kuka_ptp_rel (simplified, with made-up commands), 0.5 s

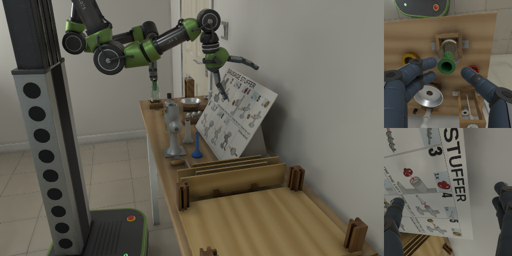R joints 0 13 103 0 -109 0, 639 -223 265, 72 0 -69, 69 0 72, 126, tips 0 -75 146, 12 74 147, -12 74 147. L joints 5 -23 125 -36 -96 -102, 318 300 164, 2 -6 -100, 1 100 -6, 35, tips 0 28 145, 12 -24 146, -12 -25 146. Torso joints 834. Base. Camera 384 -1276 545, 8 92 -40, 100 -9 -1

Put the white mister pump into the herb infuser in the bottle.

R: PTP_REL {A1 -0.02, A2 0.06, A3 -0.11, A4 -0.01, A5 0.03, A6 0.01}
L: PTP_REL {A1 4.54, A2 16.73, A3 -8.65, A4 -1.54, A5 -3.87, A6 -8.97}
L: GRIP(33.1)
